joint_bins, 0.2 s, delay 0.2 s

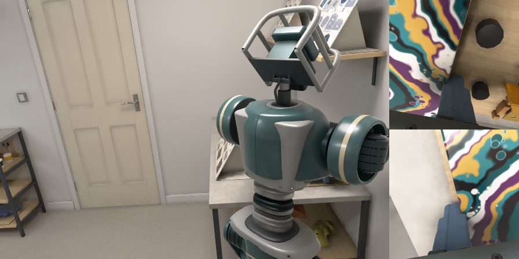R joints 75 -13 -104 49 -95 73 -73, 472 113 37, 0 0 -100, 66 75 0, 0. L joints 73 31 -97 37 -73 53 -42, 649 318 38, 26 -22 -94, 65 76 1, 0. Torso joints 464. Base. Camera -697 -553 770, 55 77 -33, 79 -60 -11

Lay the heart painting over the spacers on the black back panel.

128 128 128 128 128 128 128 3 128 128 128 128 128 128 128 0 128 128 128 128
